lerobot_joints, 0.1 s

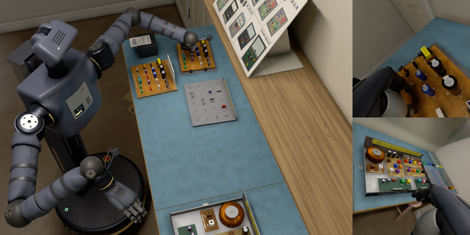R joints 69 58 -47 113 -119 92 -136, 544 -279 224, 0 0 -100, 100 0 0, 96, tips 15 -12 123, 21 106 124, 4 106 125, -13 107 122, -28 104 102. L joints 106 104 -122 92 52 -93 122, 245 715 29, -1 2 -100, 62 -78 -2, 3, tips 15 -36 124, 16 -61 125, 6 -45 63, -10 -43 56, -22 -42 51. Torso joints 635. Base. Camera 1069 -729 1486, -35 53 -77, 87 50 -6
{"right_j1.pos": 68.5, "right_j2.pos": 57.5, "right_j3.pos": -47.0, "right_j4.pos": 113.4, "right_j5.pos": -119.1, "right_j6.pos": 91.5, "right_j7.pos": -135.9, "right_grip.pos": 100, "right_thumb_x.pos": 15.0, "right_thumb_y.pos": -12.0, "right_thumb_z.pos": 123.1, "right_index_x.pos": 21.1, "right_index_y.pos": 105.6, "right_index_z.pos": 124.2, "right_middle_x.pos": 4.0, "right_middle_y.pos": 106.3, "right_middle_z.pos": 125.3, "right_ring_x.pos": -12.5, "right_ring_y.pos": 106.7, "right_ring_z.pos": 121.6, "right_little_x.pos": -28.1, "right_little_y.pos": 104.4, "right_little_z.pos": 102.2, "left_j1.pos": 106.1, "left_j2.pos": 104.0, "left_j3.pos": -121.9, "left_j4.pos": 92.0, "left_j5.pos": 52.5, "left_j6.pos": -93.4, "left_j7.pos": 122.0, "left_grip.pos": 3, "left_thumb_x.pos": 15.2, "left_thumb_y.pos": -35.5, "left_thumb_z.pos": 124.0, "left_index_x.pos": 16.3, "left_index_y.pos": -61.1, "left_index_z.pos": 124.9, "left_middle_x.pos": 6.4, "left_middle_y.pos": -44.9, "left_middle_z.pos": 63.0, "left_ring_x.pos": -10.0, "left_ring_y.pos": -42.6, "left_ring_z.pos": 56.2, "left_little_x.pos": -22.0, "left_little_y.pos": -41.6, "left_little_z.pos": 51.2, "t1.pos": 635.5, "forward.pos": 0.0, "left.pos": 0.0, "turn_left.pos": 0.0}

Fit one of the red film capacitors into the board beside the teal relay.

{"right_j1.pos": 68.9, "right_j2.pos": 56.8, "right_j3.pos": -47.3, "right_j4.pos": 113.2, "right_j5.pos": -119.4, "right_j6.pos": 92.1, "right_j7.pos": -135.7, "right_grip.pos": 100, "right_thumb_x.pos": 14.9, "right_thumb_y.pos": -12.0, "right_thumb_z.pos": 123.1, "right_index_x.pos": 21.1, "right_index_y.pos": 105.6, "right_index_z.pos": 124.3, "right_middle_x.pos": 3.9, "right_middle_y.pos": 106.3, "right_middle_z.pos": 125.3, "right_ring_x.pos": -12.6, "right_ring_y.pos": 106.7, "right_ring_z.pos": 121.6, "right_little_x.pos": -28.2, "right_little_y.pos": 104.3, "right_little_z.pos": 102.2, "left_j1.pos": 105.5, "left_j2.pos": 102.7, "left_j3.pos": -124.2, "left_j4.pos": 90.2, "left_j5.pos": 53.6, "left_j6.pos": -90.7, "left_j7.pos": 123.0, "left_grip.pos": 0, "left_thumb_x.pos": 19.0, "left_thumb_y.pos": -62.8, "left_thumb_z.pos": 111.2, "left_index_x.pos": 20.7, "left_index_y.pos": -34.0, "left_index_z.pos": 112.8, "left_middle_x.pos": 6.4, "left_middle_y.pos": -45.0, "left_middle_z.pos": 63.4, "left_ring_x.pos": -10.1, "left_ring_y.pos": -43.1, "left_ring_z.pos": 56.2, "left_little_x.pos": -21.6, "left_little_y.pos": -41.6, "left_little_z.pos": 51.2, "t1.pos": 634.9, "forward.pos": 0.0, "left.pos": 0.0, "turn_left.pos": 0.0}
